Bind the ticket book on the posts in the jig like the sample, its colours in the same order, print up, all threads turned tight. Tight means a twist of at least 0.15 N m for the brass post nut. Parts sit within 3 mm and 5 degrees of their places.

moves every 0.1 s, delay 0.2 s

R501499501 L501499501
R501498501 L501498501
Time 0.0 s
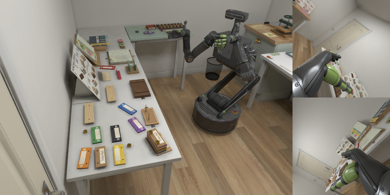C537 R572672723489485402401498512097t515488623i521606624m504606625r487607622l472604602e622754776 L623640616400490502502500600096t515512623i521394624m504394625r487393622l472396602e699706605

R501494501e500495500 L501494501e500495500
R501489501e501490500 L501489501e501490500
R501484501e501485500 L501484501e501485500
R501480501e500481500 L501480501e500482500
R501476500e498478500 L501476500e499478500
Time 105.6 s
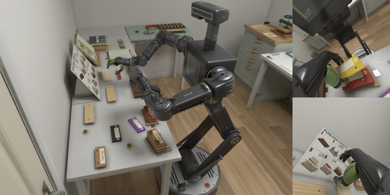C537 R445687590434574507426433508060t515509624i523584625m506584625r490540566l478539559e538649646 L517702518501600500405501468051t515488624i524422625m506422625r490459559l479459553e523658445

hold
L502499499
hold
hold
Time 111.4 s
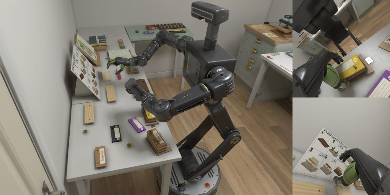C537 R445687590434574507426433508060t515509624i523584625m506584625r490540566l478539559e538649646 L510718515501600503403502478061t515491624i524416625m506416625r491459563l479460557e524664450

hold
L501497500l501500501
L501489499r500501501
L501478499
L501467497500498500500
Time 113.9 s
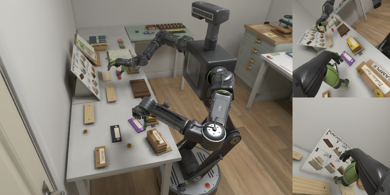C537 R449688583439579503421439504060t515509624i523584625m506584625r490540566l478539559e537649645 L499695461497600502531503405060t515491624i524416625m506416625r490460566l479461560e566652396

R523506451501490485500 L496496470505474504500
R523507452502490485500 L497495471506475506500
R522506452502490484500 L497495471506475507500
R522506452503490484500e468505469 L497497471506475508500
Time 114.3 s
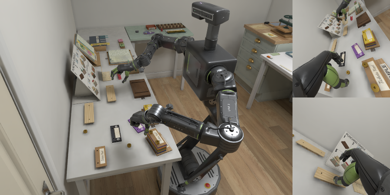C537 R458692561458591497410458491060t515509624i523584625m506584625r490540566l478539559e528653639 L496693448490599507565512425060t515491624i524416625m506416625r490460566l479461560e580648391

R522507452503490485500e468503465 L496497472506476509500
R522507452504490486500e469503461 L496496472505475510500
R522507453504491486500 L497496473504475510500
R521507455504491488500 L497496475503477510500
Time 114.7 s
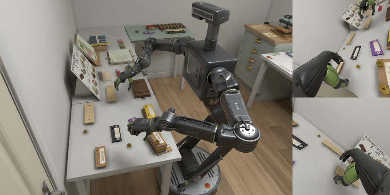C537 R469696537484599496405483474060t515509624i523584625m506584625r490540566l478539559e511656622 L493691433473596510587529459060t515491624i524416625m506416625r490460566l479461560e596644389

R520507457503491491500 L497496476503478510500
R521507458502491494500 L497495477502478511500
R521506458501491497500e487505460 L497495477500477511500
R522507456500491498500e489505459 L496494476500476512500
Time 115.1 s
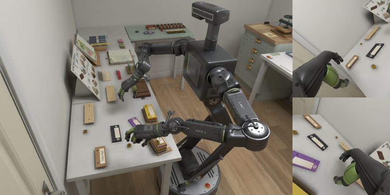C537 R478699517499600500408499461060t515509624i523584625m506584625r490540566l478539559e502659604 L491690422458591503590542490060t515491624i524416625m506416625r490460566l479461560e603643389

R522509455500491499500e492507458 L495493476499476512500
R520517462500492500500 L495494475498475512500
R513527476499495501500 L495494475497475512500
R507532490 L497495479497478511500e487521502
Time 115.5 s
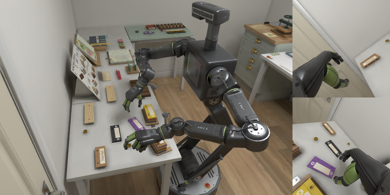C537 R486703500500600501413501450060t515509624i523584625m506584625r490540566l478539559e498661591 L489689413447584487582554516060t515491624i524416625m506416625r490460566l479461560e603644389

R502527498499499500500 L498496485497483509500
R501518501 L499497490498488506500
hold
hold
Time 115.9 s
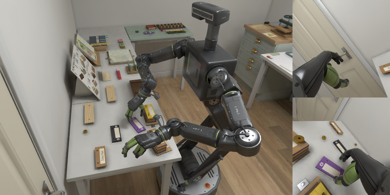C537 R488716495500600501415500447060t515509624i523584625m506584625r490540566l478539559e500668585 L487688403442575468566566536060t515491624i524416625m506416625r490460566l479461560e598652390

R501499501
L501499501
R501499502
hold
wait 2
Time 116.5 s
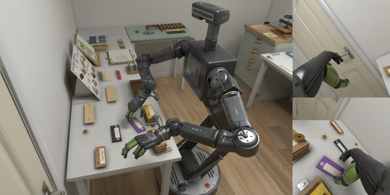C537 R488717495500600500415500447060t515509624i523584625m506584625r490540566l478539559e501669585 L487687402442574467564567538060t515491624i524416625m506416625r490460566l479461560e597653390

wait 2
R500499502 L500498502
L500498503
R501499502
hold
L501499501
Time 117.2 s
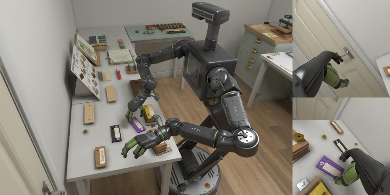C537 R488717495500600500415500447060t515509624i523584625m506584625r490540566l478539559e501669586 L486687403442574467564567537060t515491624i524416625m506416625r490460566l479461560e596653390

R500500501
R499509501500502500500
R499517502500503500500
R500520502e504508500
R500516501e503505500
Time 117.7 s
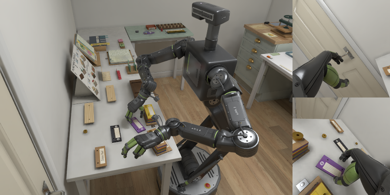C537 R488720496500600501414500449060t515509624i523584625m506584625r490540566l478539559e501670586 L486687403442574467564567537060t515491624i524416625m506416625r490460566l479461560e596653390

R501512501e502505500
R501508501e502505500
R501506501e501503500
R500504501
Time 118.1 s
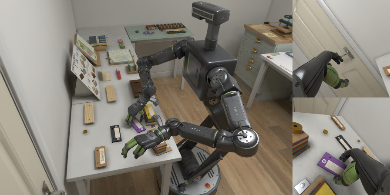C537 R488727496500600501414500449060t515509624i523584625m506584625r490540566l478539559e502673585 L486688403442574467564567537060t515491624i524416625m506416625r490460566l479461560e596653390

hold
R501502501500500499500
Rm500501501
Rt500506500i501495500m500496500
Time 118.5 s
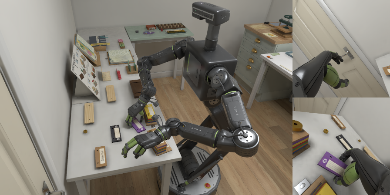C537 R488727496500600500414500449060t515509624i523584625m506583625r490540566l478539559e503673585 L487687403442574466564567537060t515491624i524416625m506416625r490460566l479461560e596653390

R501502502
Ri500495500m500495500
Rt500505500i500495500m500496500
Rt500505500m500496500
